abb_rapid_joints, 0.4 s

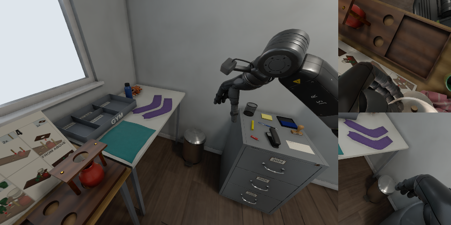R joints 97 57 -55 111 -105 101 -133, 472 -266 1115, 0 0 -100, 100 0 0, 96, tips 15 -12 123, 21 106 124, 4 106 125, -13 107 122, -28 104 102. L joints 64 104 -45 109 102 -101 -47, 252 535 1007, -33 50 -80, -44 67 60, 0, tips 15 -39 124, 22 -53 125, 4 -52 125, -12 -47 122, -28 -49 109. Torso joints 242. Base. Camera 125 -12 1350, 82 -13 -55, -14 -99 1
T_ROB_R: MoveAbsJ [97.2,56.7,-54.8,111.3,-105.2,101.1,-132.6], vmax, fine, tool0;
T_ROB_R: g_MoveTo 96.0;
T_ROB_R: Set_thumb [14.9,-12.0,123.1];
T_ROB_R: Set_index [21.1,105.6,124.2];
T_ROB_R: Set_middle [4.0,106.3,125.3];
T_ROB_R: Set_ring [-12.5,106.7,121.6];
T_ROB_R: Set_little [-28.1,104.4,102.2];
T_ROB_L: MoveAbsJ [64.0,103.5,-45.3,109.4,101.5,-101.1,-47.2], vmax, fine, tool0;
T_ROB_L: g_MoveTo 0.0;
T_ROB_L: Set_thumb [15.2,-38.9,123.8];
T_ROB_L: Set_index [22.0,-52.5,125.3];
T_ROB_L: Set_middle [3.7,-52.1,125.2];
T_ROB_L: Set_ring [-12.4,-47.2,121.7];
T_ROB_L: Set_little [-27.6,-49.1,109.3];
Set_torso [242.5];
Set_base [0.0,0.0,0.0];

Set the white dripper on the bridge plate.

T_ROB_R: MoveAbsJ [96.7,56.9,-55.0,111.5,-105.4,100.7,-132.6], vmax, fine, tool0;
T_ROB_L: MoveAbsJ [69.7,82.9,-39.5,109.6,96.2,-115.3,-26.4], vmax, fine, tool0;
T_ROB_L: Set_thumb [18.0,-58.7,115.2];
T_ROB_L: Set_index [20.0,-41.1,120.5];
T_ROB_L: Set_middle [4.4,-45.3,122.0];
T_ROB_L: Set_ring [-12.3,-47.9,121.7];
T_ROB_L: Set_little [-27.4,-49.9,109.3];
Set_torso [245.1];
